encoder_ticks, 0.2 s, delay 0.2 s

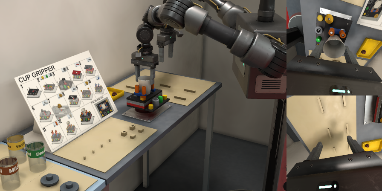R joints 129 39 -119 124 -71 22 20, 442 -277 171, 0 0 -100, 49 87 0, 80. L joints 116 -7 -115 79 -67 31 58, 534 -20 143, 0 0 -100, 88 -47 0, 63. Torso joints 665. Base. Camera 455 1579 728, 5 -92 -38, -100 -5 0
3511,2497,695,3461,1236,2302,2277,80,3372,1971,742,2952,1286,2400,2712,63,665,0,0,2048

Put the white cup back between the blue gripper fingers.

3511,2497,695,3461,1236,2302,2276,80,3367,1971,741,2952,1288,2395,2712,62,665,0,0,2048
